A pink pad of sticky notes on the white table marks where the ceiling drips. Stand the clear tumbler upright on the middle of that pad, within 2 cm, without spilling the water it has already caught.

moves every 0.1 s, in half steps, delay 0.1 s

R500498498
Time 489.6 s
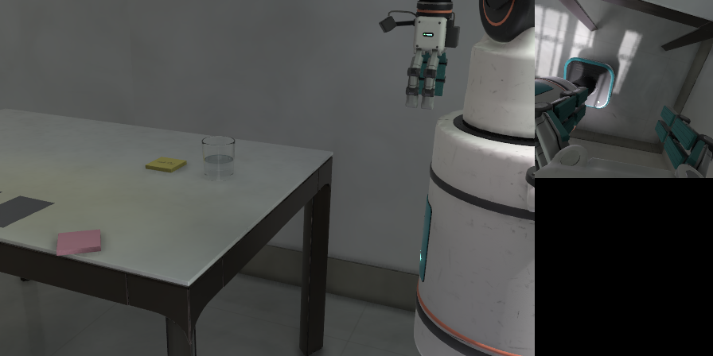C519 R575560538500600500539500592120e583406481

R493498502
R479500511
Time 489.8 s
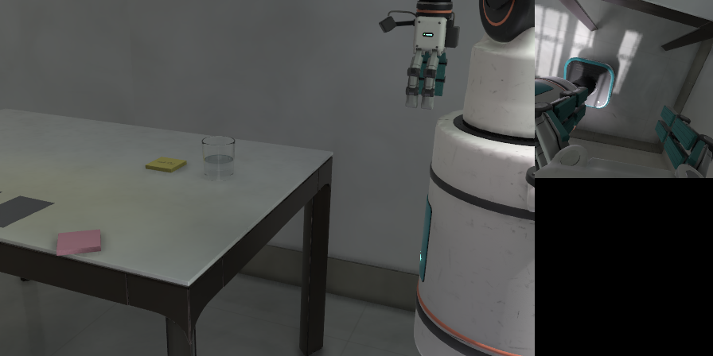C519 R575560538500600500539500592120e583406481

R454504527
R429508544
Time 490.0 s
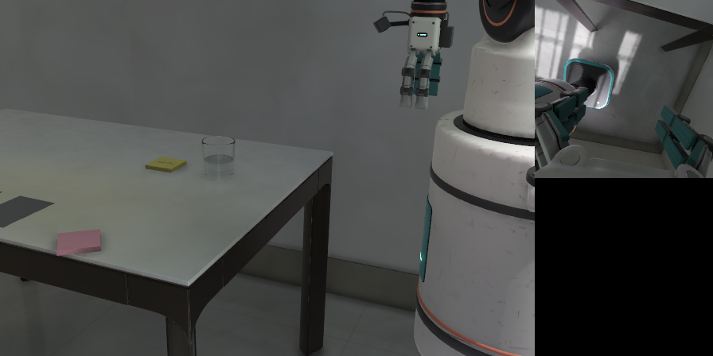C519 R572561540500600500539500592120e582407482

R414510553
R410512553
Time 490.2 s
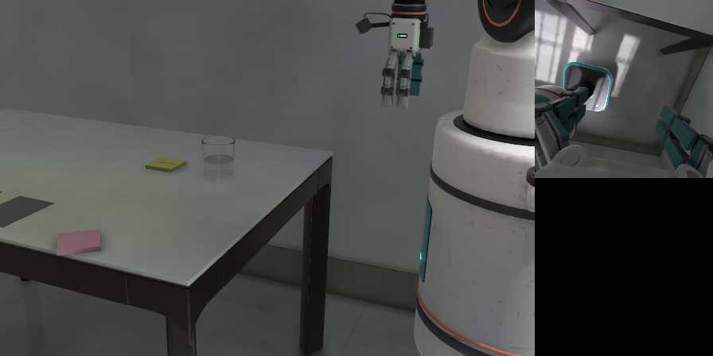C519 R563562546501600500539500592120e578409486

R410512555
R410512555
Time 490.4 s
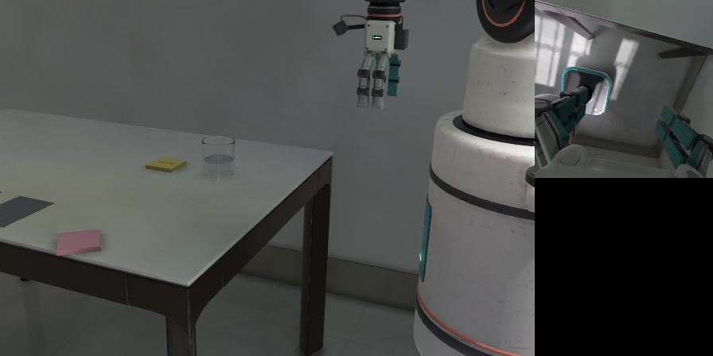C519 R552564552501600500539500592120e573411491

R410512555
R410512555
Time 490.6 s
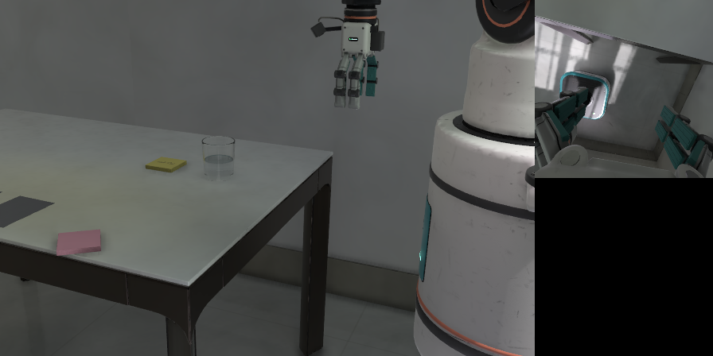C519 R542565559501600499539500592120e568414496

R410514555
R410516555
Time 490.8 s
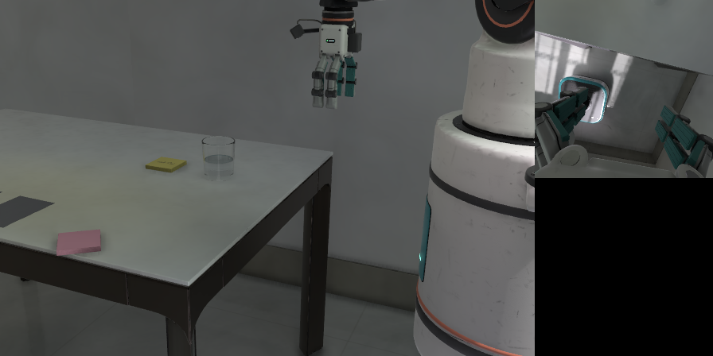C519 R532567565501600499539500592120e563418500

R410516555
R410516555
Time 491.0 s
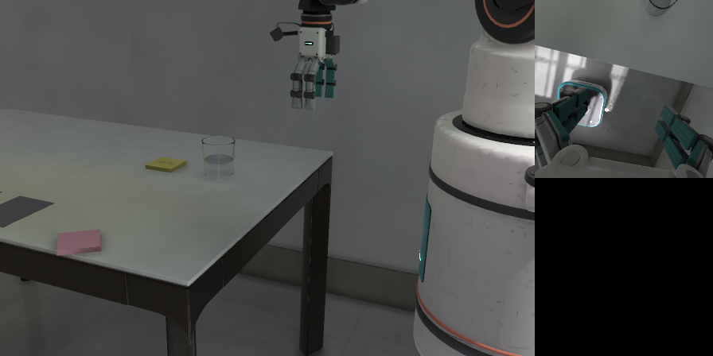C519 R522569571501600499539500592120e558422505

R411518556
R410518555
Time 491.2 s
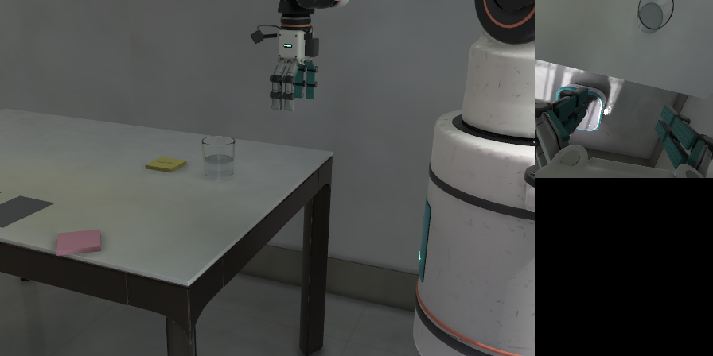C519 R512571577501600499539500592120e553427509

R410520555
R412524554
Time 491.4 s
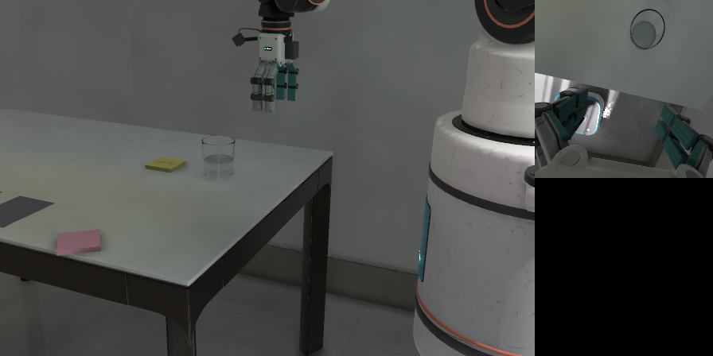C519 R502574584501600499539500592120e548432512

R414528554
R414532554
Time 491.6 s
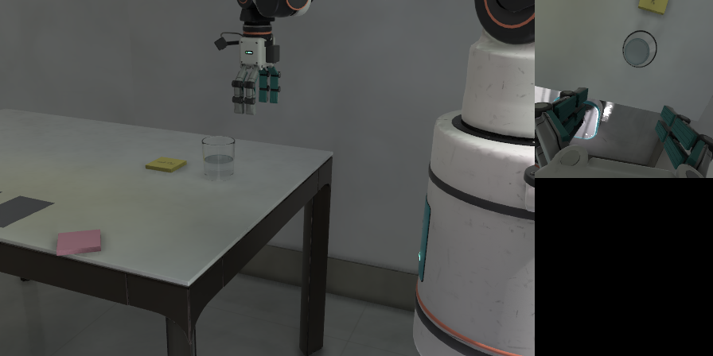C519 R492577590501600499539500592120e542439516

R419538552
R427546545
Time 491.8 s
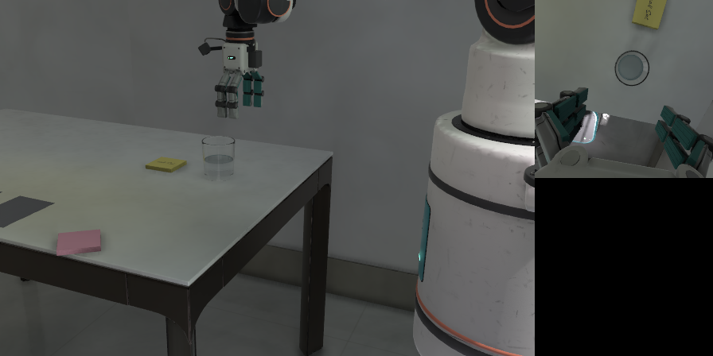C519 R482581596501600499539500592120e537447520

R448546532
R473536516
